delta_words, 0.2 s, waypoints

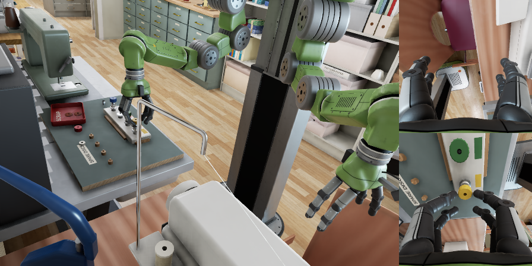R -158 519 899, 8 99 -12, 85 0 53, 29, tips 18 -23 147, 18 23 147, -18 23 147, -18 -23 147. L 366 443 458, 0 100 0, -93 0 -38, 126, tips 18 74 147, 18 -74 147, -18 -74 147, -18 74 147. Base. Camera 625, 6 52 85, 99 -12 0

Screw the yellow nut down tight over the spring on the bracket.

R right 5 down 1 away 6 ccw 27 open 1t500500500i500500500m500500500r500500500 L right 0 B500500500
